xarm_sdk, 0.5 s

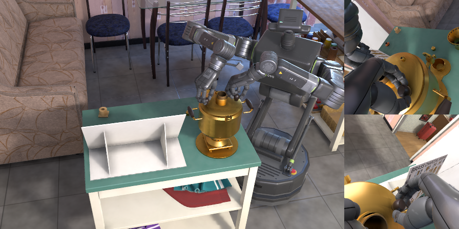R 616 -159 992, 0 -1 -100, 97 -25 0, 19, tips 15 30 124, 23 64 125, 6 64 125, -10 41 57, -21 41 52. L 521 -62 992, 0 0 -100, -27 96 0, 19, tips 16 -30 124, 24 -64 125, 6 -64 124, -10 -42 57, -22 -41 51. Base. Camera 1799 414 1975, -66 -41 -63, -53 84 0
right.set_servo_cartesian([615.8, -158.9, 992.1, 179.9, 0.4, 75.6])
right.set_gripper_position(164)
right.move_thumb(14.9, 30.5, 123.8)
right.move_index(23.3, 64.3, 124.9)
right.move_middle(6.0, 63.7, 125.0)
right.move_ring(-9.9, 41.2, 57.0)
right.move_little(-21.3, 40.6, 51.5)
left.set_servo_cartesian([520.8, -61.9, 991.6, -179.9, -0.2, -164.3])
left.set_gripper_position(168)
left.move_thumb(15.6, -30.0, 124.0)
left.move_index(23.8, -63.8, 124.8)
left.move_middle(6.2, -64.2, 124.4)
left.move_ring(-9.8, -41.7, 56.6)
left.move_little(-21.9, -41.3, 51.4)
base.move(0.0, 0.0, 0.0)

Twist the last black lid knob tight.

right.set_servo_cartesian([615.5, -158.9, 992.3, 180.3, 0.5, 111.4])
right.set_gripper_position(227)
right.move_thumb(14.5, 26.5, 124.1)
right.move_index(23.4, 68.2, 125.0)
right.move_middle(5.9, 67.9, 125.2)
right.move_ring(-9.3, 40.6, 58.1)
right.move_little(-21.0, 40.6, 51.4)
left.set_servo_cartesian([520.1, -63.4, 991.9, -180.2, -0.1, -128.1])
left.set_gripper_position(230)
left.move_thumb(15.1, -25.8, 124.3)
left.move_index(23.1, -67.5, 125.0)
left.move_middle(6.7, -67.9, 124.7)
left.move_ring(-9.8, -40.6, 56.6)
left.move_little(-21.2, -40.5, 52.0)
base.move(0.1, 0.0, 0.0)
